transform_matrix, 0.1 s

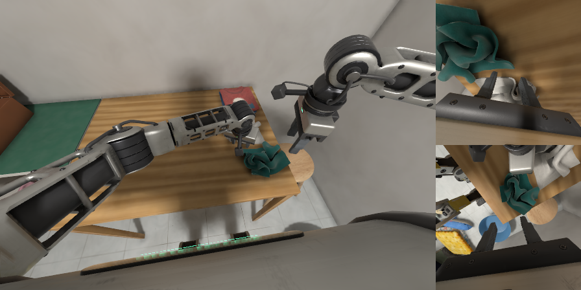R 320 -250 219, 0 0 -100, 94 -33 0, 51. L 445 -152 57, 20 -17 -96, 50 87 -4, 47. Base. Head -8 55. Camera 111 -10 542, 57 -8 -82, -14 -99 0
right matrix: 0.327 0.945 0.003 0.320 0.945 -0.327 -0.003 -0.250 -0.002 0.004 -1.000 0.219; gripper: 0.051
left matrix: -0.842 0.499 0.203 0.445 0.472 0.865 -0.167 -0.152 -0.259 -0.045 -0.965 0.057; gripper: 0.047
base: 0.000 0.000 0.000
head: -0.141 0.961

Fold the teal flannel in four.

right matrix: 0.327 0.945 0.003 0.320 0.945 -0.327 -0.003 -0.250 -0.001 0.004 -1.000 0.219
left matrix: -0.855 0.476 0.206 0.445 0.448 0.878 -0.170 -0.152 -0.262 -0.053 -0.964 0.044
